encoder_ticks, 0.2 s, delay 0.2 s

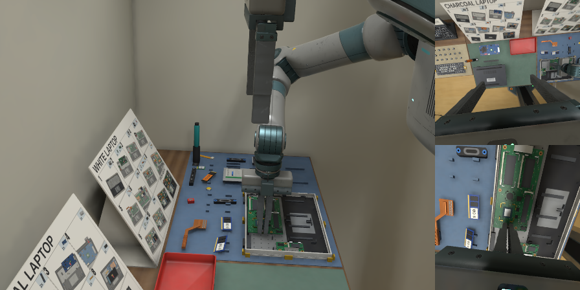R joints 60 45 -103 121 52 -74 -3, 411 -208 26, 0 0 -100, -100 5 0, 5. L joints 117 43 -91 117 -64 96 -105, 486 194 513, 0 0 -100, 0 -100 0, 128. Torso joints 875. Base. Camera 550 908 736, -1 -92 -39, -100 -1 3
2727,2561,880,3426,2642,1205,2014,5,3384,2539,1010,3381,1318,3143,857,128,875,0,0,2048

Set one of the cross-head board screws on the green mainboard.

2727,2562,880,3425,2644,1206,2013,15,3384,2539,1010,3381,1318,3143,857,128,875,0,0,2048
